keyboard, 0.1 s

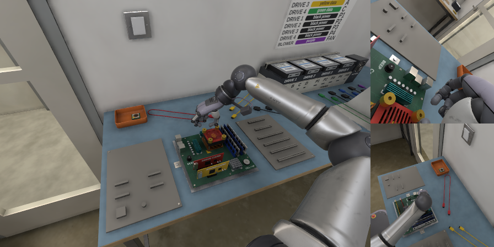R 67 392 418, 1 100 0, -100 1 0, 13, tips 14 21 91, 14 58 92, 5 36 62, -9 34 55. Base. Head -30 42. Camera 475, 0 67 74, 100 0 0

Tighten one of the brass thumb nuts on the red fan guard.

> s1 q3
